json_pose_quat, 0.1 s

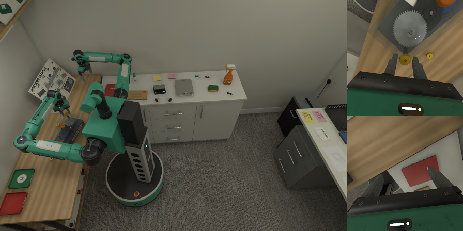R 457 -463 214, 1 0 -100, -8 -100 0, 110. L 483 -93 138, 0 0 -100, 80 60 0, 36. Base. Camera -552 720 1406, 13 -60 -79, -98 -20 0
{"right": {"position": [0.457, -0.463, 0.214], "rotation": [0.001, -0.999, 0.038, -0.003], "gripper": 0.110}, "left": {"position": [0.483, -0.093, 0.138], "rotation": [0.001, 0.447, 0.894, -0.001], "gripper": 0.036}, "base": [0.000, 0.000, 0.000]}

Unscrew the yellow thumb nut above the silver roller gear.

{"left": {"position": [0.484, -0.093, 0.137], "gripper": 0.000}}
